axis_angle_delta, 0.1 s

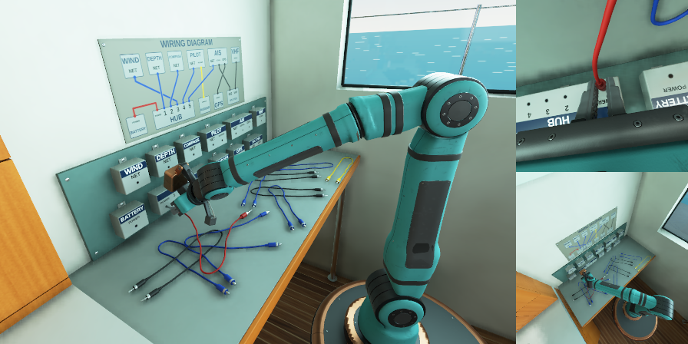R 701 226 64, 77 0 -64, 0 100 0, 14. Camera 107 696 531, 47 -76 -44, -86 -51 -4

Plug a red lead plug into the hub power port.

position: 0.8 0.0 0.0; gripper: 0.0
